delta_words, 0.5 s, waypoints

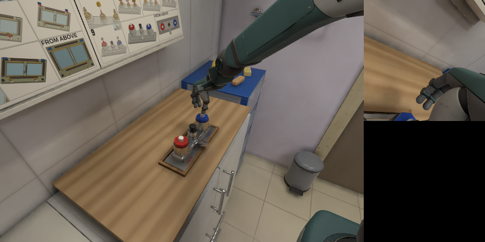R 61 379 580, -1 100 2, -40 -2 91, 28, tips 15 25 124, 24 68 125, 6 68 125. Base. Camera 553, -1 61 80, 100 2 0

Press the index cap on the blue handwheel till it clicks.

R down 17 away 5 tipaway 0 close 1t500500500m500500500 B500500500
